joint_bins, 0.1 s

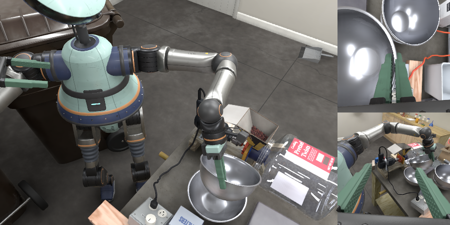R joints 75 33 -11 114 -57 85 -5, 291 -77 536, -8 96 -28, 99 10 7, 80. L joints 111 66 -99 95 -105 73 92, 565 404 294, 58 14 -81, 74 -52 43, 4. Torso joints 371. Camera 902 191 1031, -65 9 -75, 13 99 1

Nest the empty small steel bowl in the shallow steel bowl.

127 128 128 129 128 128 128 255 122 114 120 122 120 133 135 0 129
